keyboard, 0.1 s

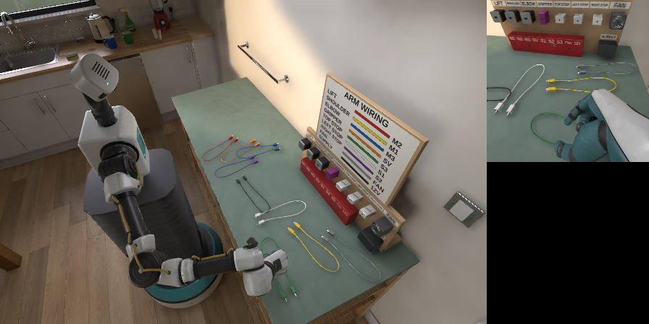R 34 931 417, -27 81 52, 94 10 32, 15, tips 15 25 124, 15 67 126, 6 43 75, -10 40 66, -21 39 59. Base. Camera 1039, -5 72 69, 100 6 0

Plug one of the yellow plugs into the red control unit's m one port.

B 0 -1 0.3
